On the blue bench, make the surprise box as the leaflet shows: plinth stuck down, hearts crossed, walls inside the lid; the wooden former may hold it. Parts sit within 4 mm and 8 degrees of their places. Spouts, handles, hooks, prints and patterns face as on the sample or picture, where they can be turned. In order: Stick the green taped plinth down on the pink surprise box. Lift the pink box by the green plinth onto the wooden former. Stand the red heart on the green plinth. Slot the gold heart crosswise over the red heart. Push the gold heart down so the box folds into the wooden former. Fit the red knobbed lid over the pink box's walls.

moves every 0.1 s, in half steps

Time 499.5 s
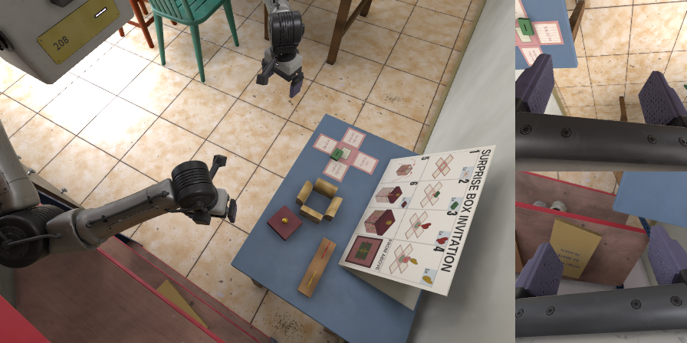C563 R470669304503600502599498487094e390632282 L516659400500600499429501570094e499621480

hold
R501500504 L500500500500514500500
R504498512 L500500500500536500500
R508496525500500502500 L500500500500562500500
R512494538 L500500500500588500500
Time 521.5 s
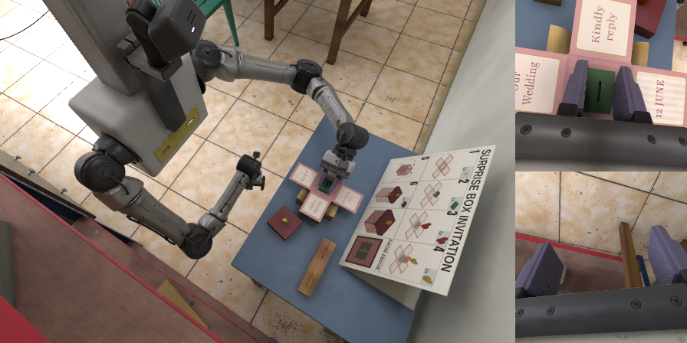C563 R486777371497600502599503490094e441739303 L550712337459565435415500553029e541695445

L467498447
L480498467
L489500486
hold
hold
hold
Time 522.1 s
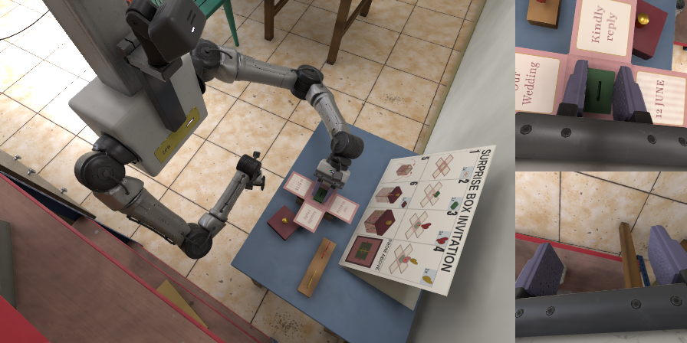C563 R486777371497600502599503491094e441739303 L546711331459564435415500553029e542696438

L502504500
L502510500
L500514500
L500516502
L502514502
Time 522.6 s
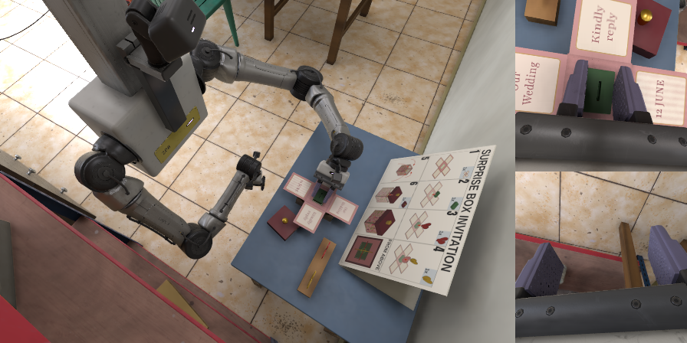C563 R486777371497600502599503490094e441739303 L546714331459564435415500553029e541697438

L502510500502500500511
hold
hold
hold
hold
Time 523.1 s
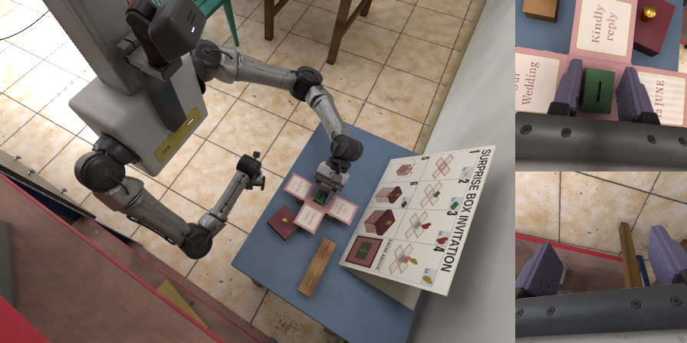C563 R486777371497600502599503490094e441739303 L546715331459565436415499553040e541697438

hold
hold
hold
L500490500
L500478498
L501466484502500498500
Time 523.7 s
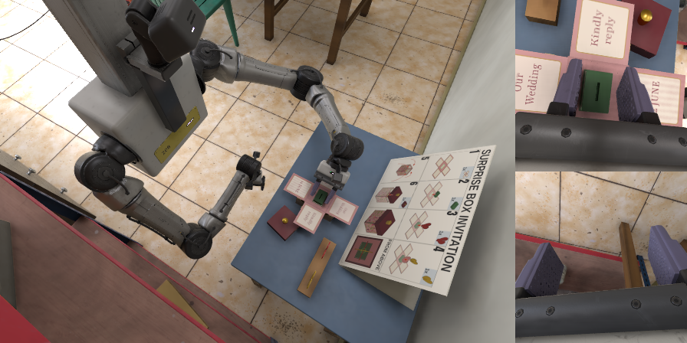C563 R486777371497600502599503491094e441739303 L546712330460565436415499553040e541696438

L504462463505500495494
L505470432509500494500
L505482410513500492500
L505500396516500489500
L506512393516500489500
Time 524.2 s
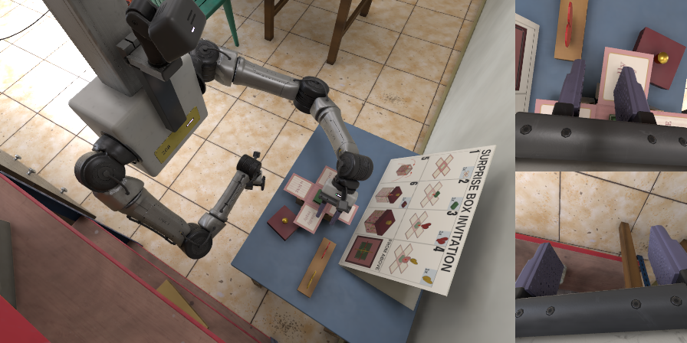C563 R486777371497600502599503490094e441739303 L547708309464575444415499553034e543688416

L505522400516498489500
L506526412514498489500
L504522437511500492500
L504516461505500495500
L503510483
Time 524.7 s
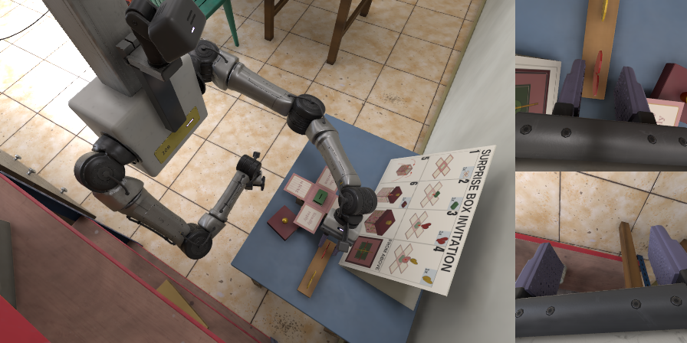C563 R486777371497600502599503490094e441739303 L548713291469582451415499553034e536682391

hold
hold
hold
L500506498502500500481
L499514496
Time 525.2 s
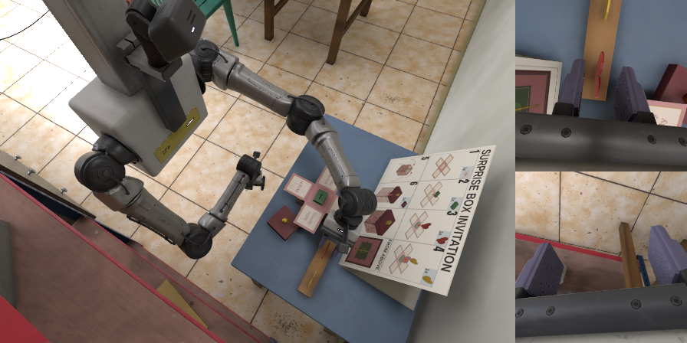C563 R486777371497600502599503490094e441739303 L548714291469582452415499553034e535682390

L497526494
L497536492500498498500
L495538493
L495534493
L497522494
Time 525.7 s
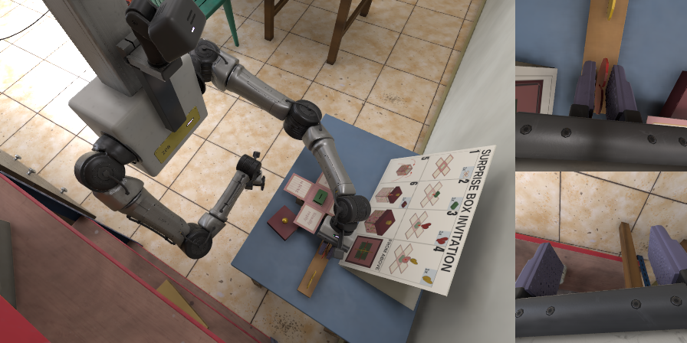C563 R486777371497600502599503490094e441739303 L547722289471582452415500552015e533686388

L500514498
hold
hold
L500500500500500500485
hold
hold
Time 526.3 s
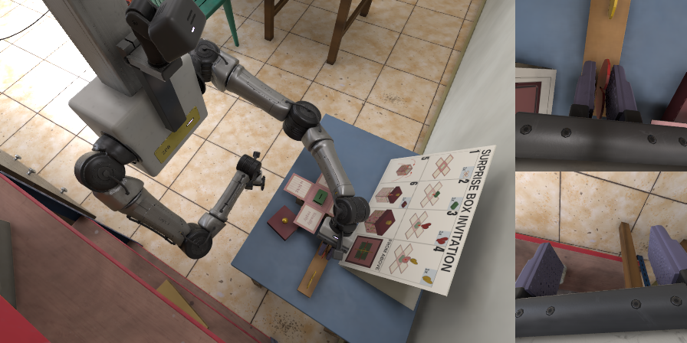C563 R486777371497600502599503490094e441739303 L548724289471582452415500552015e533687388

hold
hold
hold
hold
hold
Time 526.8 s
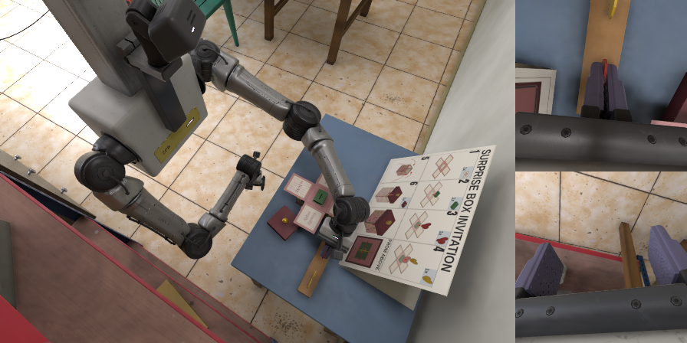C563 R486777371497600502599503490094e441739303 L547724289471582452415500552002e533687388

L500488500
L500476502
L500460514
L499450531
L499444557
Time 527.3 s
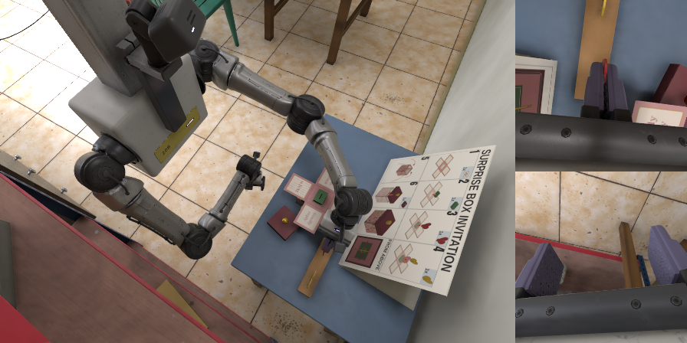C563 R486777371497600502599503490094e441739303 L547714293471582451415501552002e536684392

L499448579
L500456597
L497466606
L498478610
L497490604502502502500
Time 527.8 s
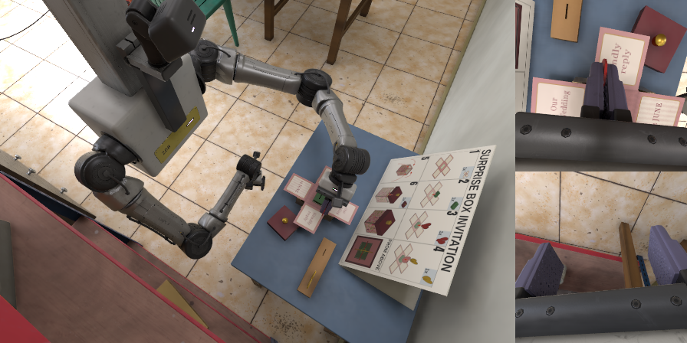C563 R486777371497600502599503490094e441739303 L547705320471583451415501552002e545682419

L498502584
L498508561
L500512535
L500510512
L500506502
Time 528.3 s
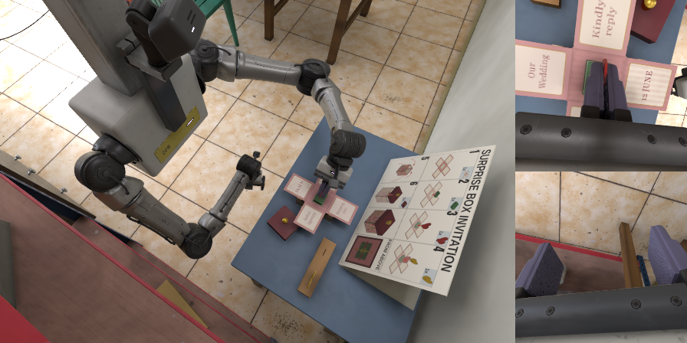C563 R486777371497600502599503490094e441739303 L547706331470583452415500553002e545684432

hold
hold
hold
L500502498
L500504498
L500510500498500500500
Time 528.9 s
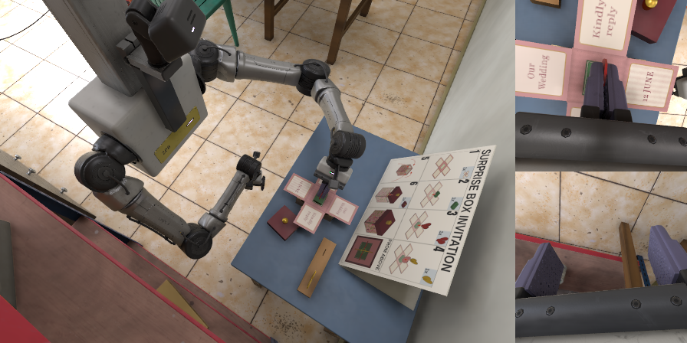C563 R486777371497600502599503490094e441739303 L547707331470583452415500553002e545684432

L498514500
L498512500
L500510500
hold
hold
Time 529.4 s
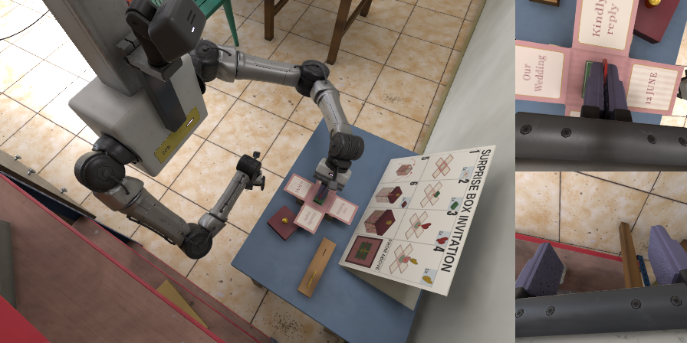C563 R486777371497600502599503490094e441739303 L547710331470582452415500553002e545686433

hold
L500500500500500500524
hold
hold
hold
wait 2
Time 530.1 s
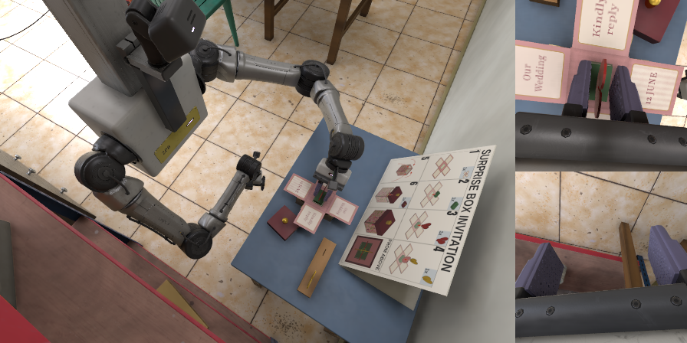C563 R486777371497600502599503490094e441739303 L547710331470582452415500553026e545686433

hold
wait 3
L500490502
L500478500
L499458496
L498444490498500500508
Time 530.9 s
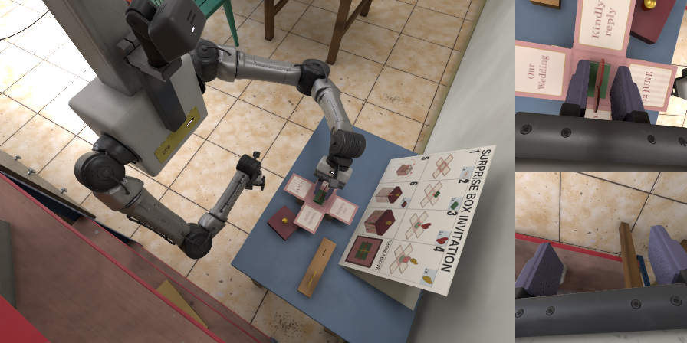C563 R486777371497600502599503490094e441739303 L547705331470582452415500552026e545683432

L497440470496500503500
L493452448495500505500
L489468423494500503500
L488486405494500503500
L486496395492500503500
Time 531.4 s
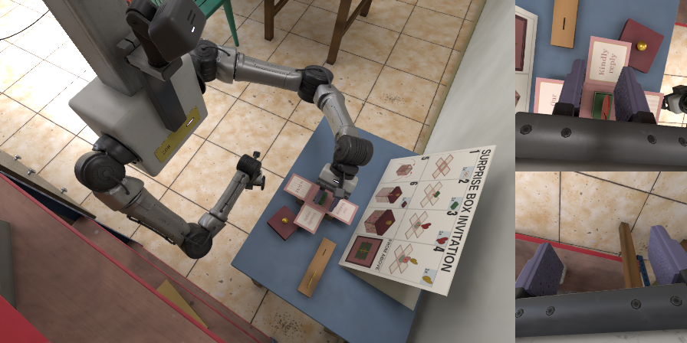C563 R486777371497600502599503490094e441739303 L545694315468579448415500553034e545679417

L486502393492500503500
L487510397492500503500
L488522403492500503500
L490544415492500503500
L492562426492498503500
